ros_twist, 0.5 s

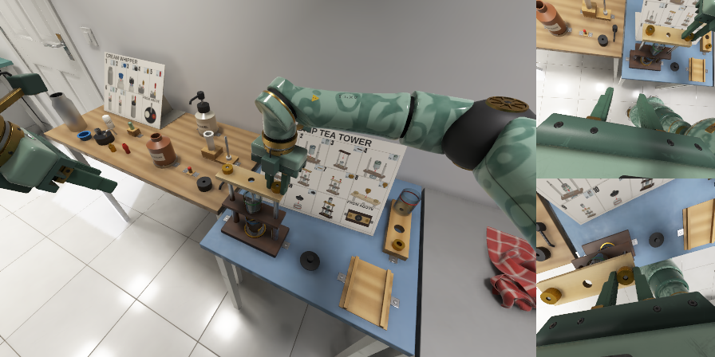R 493 -52 261, 0 0 -100, -58 -82 0, 27. L 412 263 388, 38 -32 -87, -62 -78 1, 42. Base. Head -4 45. Camera 125 -5 663, 70 -5 -71, -7 -100 0

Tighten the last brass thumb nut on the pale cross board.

right_twist: {linear: {x: 0.000, y: 0.001, z: 0.002}, angular: {x: 0.00, y: 0.00, z: -0.52}}
right_gripper: {position: 0.017}
left_twist: {linear: {x: 0.000, y: 0.000, z: 0.000}, angular: {x: 0.00, y: 0.00, z: 0.00}}
left_gripper: {position: 0.042}
cmd_vel: {linear: {x: 0.000, y: 0.000}, angular: {z: 0.000}}
head: {pan: 0.00, tilt: 0.00}
